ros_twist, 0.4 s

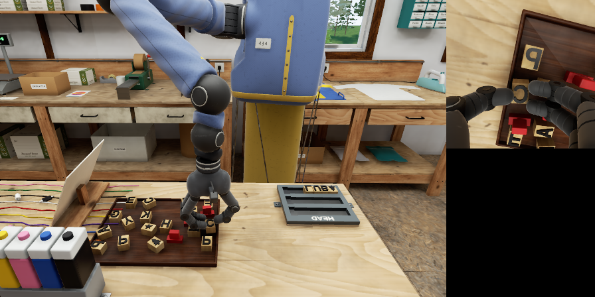R 805 -91 37, -1 0 -100, 39 -92 0, 18, tips 0 -21 159, 15 20 159, -15 19 160. Base. Camera 1360 93 554, -87 -23 -44, -25 97 0

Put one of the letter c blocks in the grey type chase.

twist: {linear: {x: -0.001, y: 0.001, z: 0.054}, angular: {x: 0.00, y: 0.00, z: 0.00}}
gripper: {position: 0.003}
thumb: {thumb_x: 0.000, thumb_y: 0.000, thumb_z: 0.000}
index: {index_x: 0.000, index_y: 0.000, index_z: 0.000}
middle: {middle_x: 0.000, middle_y: 0.000, middle_z: 0.000}
cmd_vel: {linear: {x: 0.000, y: 0.000}, angular: {z: 0.000}}
